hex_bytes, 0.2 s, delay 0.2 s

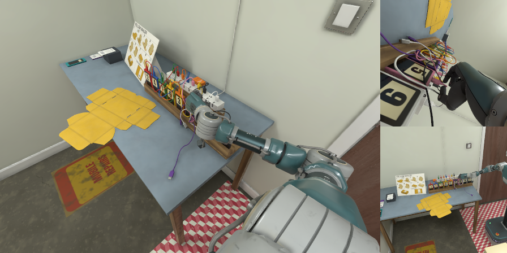R 52 457 587, 46 27 85, -88 0 48, 2, tips 17 35 106, 18 59 107, 6 43 71, -10 40 63, -21 39 56. Base. Head -41 46. Camera 1444, 0 72 69, 100 0 0

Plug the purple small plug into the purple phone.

7F77FF7E1800800800EEF80080080080080080080080080080080080080A80180E800800800800800
